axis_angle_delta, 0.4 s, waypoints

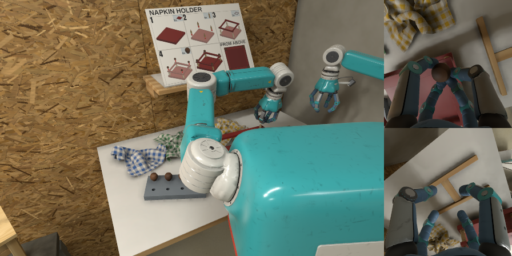R 519 -256 173, 0 0 -100, -58 82 0, 51, tips 0 -32 123, 32 0 123, 0 32 123, -32 0 123. L 488 -7 144, 27 8 -96, 68 -72 13, 6, tips 0 10 120, 29 0 125, 0 -9 119, -3 0 117. Base. Camera -369 307 603, 87 -2 -49, -4 -100 -4

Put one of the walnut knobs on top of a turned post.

right gripper: 5.0; thumb: 0.0 0.0 0.0; index: 0.0 0.0 0.0; middle: 0.0 0.0 0.0; ring: 0.0 0.0 0.0
left position: -0.1 0.0 -0.5; rotation: 0.09 0.97 -0.24 0.1; gripper: 0.0; thumb: 0.2 -0.7 -0.4; index: -4.0 0.1 -2.5; middle: 0.9 0.8 -0.5; ring: 1.1 0.3 -0.8
base: 0.0 0.0 0.0
